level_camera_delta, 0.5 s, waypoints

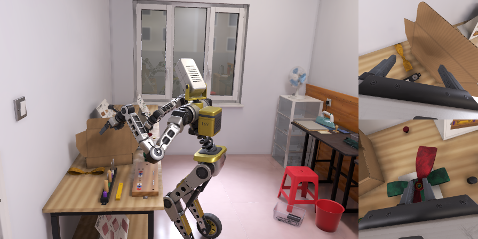R -290 696 2124, -67 74 -1, -2 -1 100, 24. L -402 519 1630, -61 69 38, 54 1 84, 110. Base. Camera 800, 1 26 97, 100 -3 0

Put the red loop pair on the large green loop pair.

R480513488499501500476 L500500500501500501500 B500500500
